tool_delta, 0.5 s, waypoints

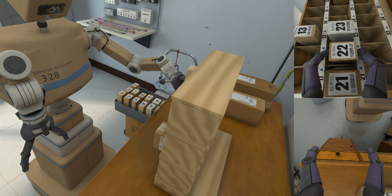R -291 509 371, 0 100 0, 50 0 87, 126, tips 0 -74 146, 0 74 147. L 208 393 594, 25 0 -97, 2 100 0, 73, tips 0 46 146, 0 -44 147. Base. Camera 915, 5 58 81, 100 -8 0

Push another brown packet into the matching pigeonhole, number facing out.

R500500500t500500500i500500500 L527507452499498496502t500501500i500498500 B500500500
